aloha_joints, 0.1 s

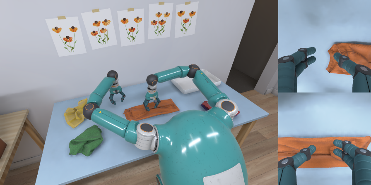R joints 135 33 -75 100 106 -90 8, 401 80 114, 1 1 -100, 1 100 1, 39, tips 0 -28 145, 12 28 147, -12 28 147. L joints 112 77 -63 90 -82 100 -50, 564 295 111, 0 -2 -100, -1 -100 2, 40, tips 0 29 146, 12 -28 147, -12 -28 147. Torso joints 322. Base. Camera -324 360 843, 77 -21 -60, -30 -95 -6
[1.953, 1.352, -1.097, 1.577, -1.427, 1.741, -0.877, 0.31, 0.000, 0.029, 0.146, 0.012, -0.028, 0.147, -0.012, -0.028, 0.147, 2.361, 0.575, -1.316, 1.752, 1.844, -1.569, 0.142, 0.31, 0.000, -0.028, 0.145, 0.012, 0.028, 0.147, -0.012, 0.028, 0.147, 0.322, 0.000, 0.000, 0.000]

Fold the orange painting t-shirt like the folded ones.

[1.947, 1.349, -1.098, 1.590, -1.429, 1.732, -0.863, 0.31, 0.000, 0.028, 0.146, 0.012, -0.028, 0.147, -0.012, -0.028, 0.147, 2.365, 0.538, -1.318, 1.709, 1.838, -1.571, 0.138, 0.31, 0.000, -0.029, 0.145, 0.012, 0.028, 0.147, -0.012, 0.028, 0.147, 0.322, 0.000, 0.000, 0.000]
